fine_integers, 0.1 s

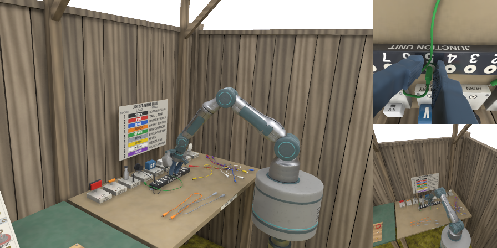R 697 72 890, 32 -4 -95, 35 94 8, 20. Base. Camera -196 1503 1619, 48 -85 -23, -87 -50 5
69672,7187,88953,5122,27634,250,1986,0,0,0

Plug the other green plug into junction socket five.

68373,6994,91631,6173,27347,-111,1987,-6,4,3
